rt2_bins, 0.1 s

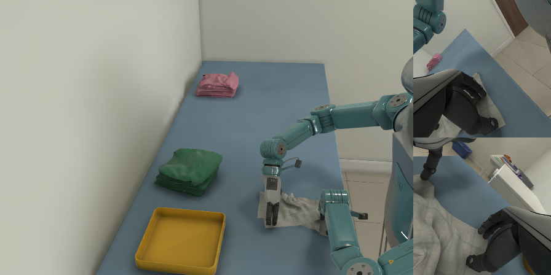R 485 -156 17, -1 0 -100, 21 98 0, 47, tips 15 16 124, 21 78 125, 4 78 125. L 318 -109 17, -1 -6 -100, 10 99 -6, 47, tips 15 -16 124, 21 -78 125, 4 -78 125. Base. Camera 659 904 966, 3 -86 -52, -100 -1 -4

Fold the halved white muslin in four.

0 128 128 127 128 128 128 130 128 128 128 128 128 128 128 128 128 128 128 128 128 128 128 131 128 128 128 128 128 128 128 128 128 128 128 128
